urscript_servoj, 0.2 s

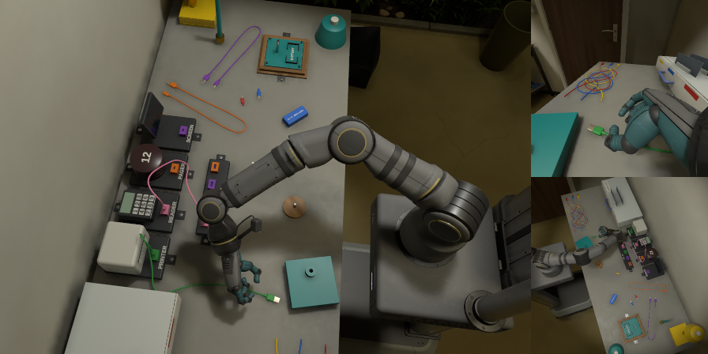R joints 28 70 55 75 -1 73 -53, 444 169 46, -65 14 -74, 21 98 0, 11, tips 15 23 91, 15 56 92, 5 36 62. Torso joints 542. Base. Camera 437 384 1047, 2 -44 -90, -99 -12 4
servoj([0.4930, 1.2212, 0.9564, 1.3026, -0.0167, 1.2701, -0.9304])
rq_move(221)
set_thumb([0.015, 0.023, 0.091])
set_index([0.015, 0.056, 0.092])
set_middle([0.005, 0.036, 0.062])
set_torso([0.542])
set_base([0.000, 0.000, 0.0000])

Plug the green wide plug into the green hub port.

servoj([0.4794, 1.2734, 0.9354, 1.2674, -0.0066, 1.2893, -0.9245])
rq_move(222)
set_thumb([0.015, 0.023, 0.090])
set_index([0.014, 0.057, 0.092])
set_base([0.000, 0.000, -0.0001])
